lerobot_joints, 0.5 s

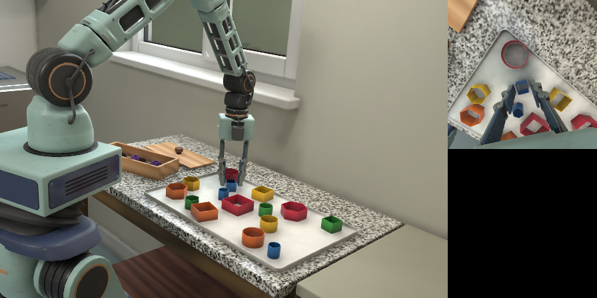R joints 27 46 9 101 -10 34 -47, 499 -175 42, 0 1 -100, 57 -82 -1, 39. Torso joints 371. Base. Camera -702 -750 557, 85 43 -31, 47 -88 6
{"j1.pos": 27.3, "j2.pos": 45.6, "j3.pos": 8.7, "j4.pos": 101.2, "j5.pos": -10.4, "j6.pos": 34.1, "j7.pos": -47.4, "grip.pos": 28, "t1.pos": 371.0, "forward.pos": 0.0, "left.pos": 0.0, "turn_left.pos": 0.0}

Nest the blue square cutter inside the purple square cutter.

{"j1.pos": 27.4, "j2.pos": 45.4, "j3.pos": 8.8, "j4.pos": 101.3, "j5.pos": -10.4, "j6.pos": 34.3, "j7.pos": -47.4, "grip.pos": 17, "t1.pos": 371.1, "forward.pos": -0.1, "left.pos": 0.0, "turn_left.pos": 0.0}
